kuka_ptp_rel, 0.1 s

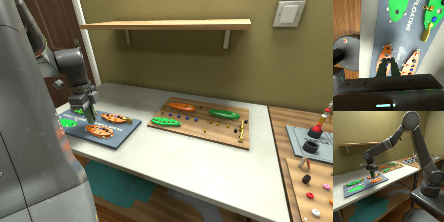R joints -51 36 80 0 64 -56, 437 360 69, 1 -1 -100, 95 30 0, 11. Torso joints 338. Base. Camera 67 -121 421, 78 34 -53, 38 -93 -3

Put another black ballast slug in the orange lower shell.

PTP_REL {A1 -0.43, A2 0.10, A3 0.18, A4 -0.44, A5 -0.23, A6 0.34}
GRIP(7.9)
